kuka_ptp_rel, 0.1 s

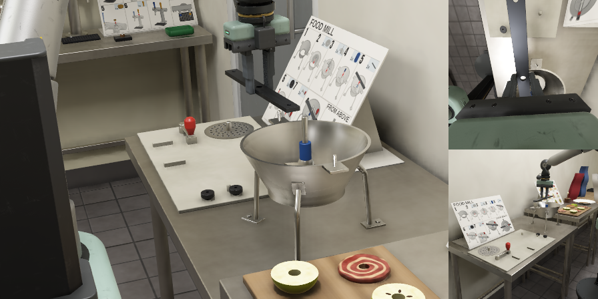R joints 33 26 -36 97 17 63 -79, 297 -444 1047, 1 0 -100, 9 -100 0, 26. Torso joints 522. Base. Camera -955 -29 1434, 90 -24 -36, -29 -96 -7

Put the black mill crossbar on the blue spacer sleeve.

PTP_REL {A1 1.86, A2 -0.52, A3 -0.58, A4 0.12, A5 -0.56, A6 0.48, A7 -1.82}
GRIP(0.0)
